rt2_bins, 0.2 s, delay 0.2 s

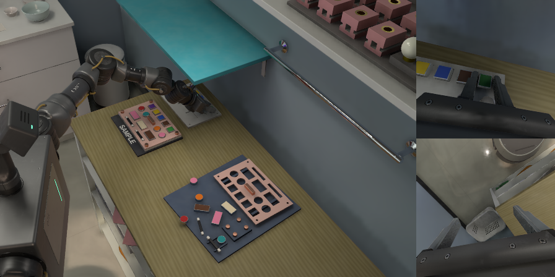R 416 -451 257, 0 0 -100, 0 100 0, 110. L 644 675 27, 67 29 -68, 39 -92 0, 32. Base. Camera 421 -803 1289, 10 71 -69, 99 -14 0

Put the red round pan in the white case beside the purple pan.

0 128 128 128 128 128 128 0 126 121 136 126 129 130 182 128 128 128
